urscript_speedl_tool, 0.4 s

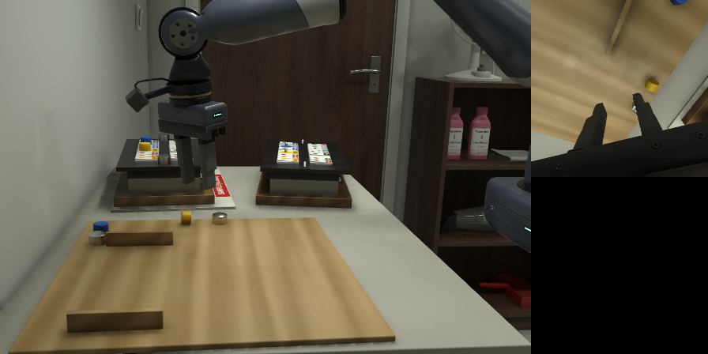R -101 204 837, 8 99 8, -75 1 66, 39. Base. Camera 308, 1 23 97, 100 -2 0

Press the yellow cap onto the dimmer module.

speedl(in_tool([-0.033, 0.127, 0.063, 0.15, -0.17, 0.98]), a=5)
rq_move(165)
set_base([0.000, 0.000, 0.000])
